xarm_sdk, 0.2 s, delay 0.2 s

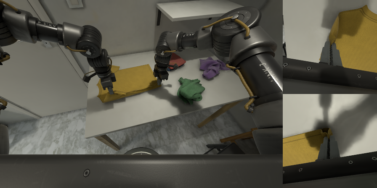R 593 -122 46, -3 -1 -100, -96 -29 3, 3. L 474 173 103, -11 -4 -99, 95 29 -12, 3. Base. Head 0 54. Camera 123 0 572, 58 0 -81, 0 -100 0
right.set_servo_cartesian([593.4, -121.9, 45.5, 178.1, 0.1, -73.0])
right.set_gripper_position(24)
left.set_servo_cartesian([474.4, 173.2, 103.0, -173.3, 0.0, 107.3])
left.set_gripper_position(25)
base.move(0.0, 0.0, 0.0)
head.move(0.0, 54.5)

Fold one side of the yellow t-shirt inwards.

right.set_servo_cartesian([611.7, -116.5, 49.2, 177.1, -0.1, -73.1])
right.set_gripper_position(0)
left.set_servo_cartesian([525.7, 189.4, 111.1, -170.7, 0.1, 107.3])
left.set_gripper_position(0)
head.move(-0.1, 54.4)
